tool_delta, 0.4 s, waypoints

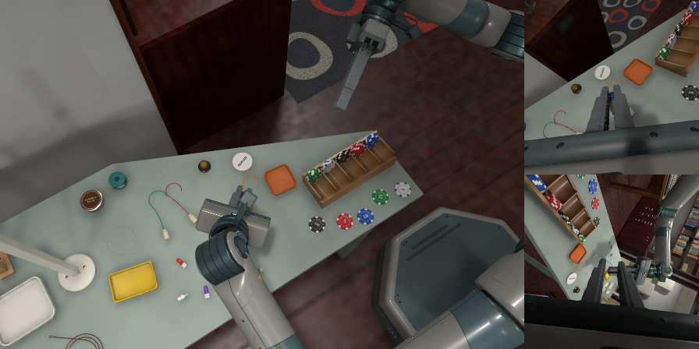R 166 810 477, -38 46 -81, -3 -88 -48, 22. L -42 895 305, 9 74 67, 96 12 -26, 9. Camera 1007, 0 93 36, 100 0 0

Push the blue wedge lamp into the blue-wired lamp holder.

R500500500 L453447547505485471491
